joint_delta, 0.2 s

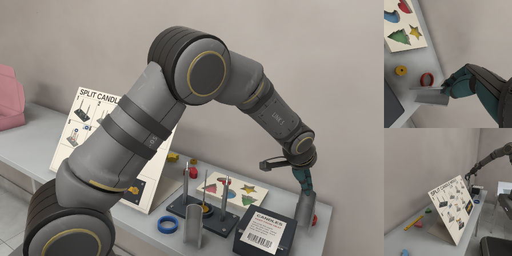R joints 51 30 10 96 11 13 -57, 475 -367 927, -4 -39 -92, 100 -10 0, 0, tips 12 35 105, 17 44 106, 4 45 105. Torso joints 526. Base. Camera -195 -219 1313, 91 22 -36, 26 -96 7

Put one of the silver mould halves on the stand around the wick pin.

R499498499501500502501500t502513495i499491497m500496498
